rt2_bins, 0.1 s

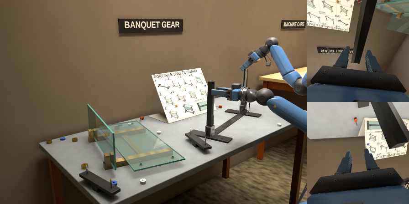R 654 -325 282, 70 13 -70, -11 99 7, 38. L 566 233 241, 100 4 0, -4 100 -1, 47. Base. Camera -13 1429 532, 61 -75 -25, -78 -63 -2

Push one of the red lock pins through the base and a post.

0 140 126 114 129 129 129 151 126 128 129 128 128 128 127 128 128 128
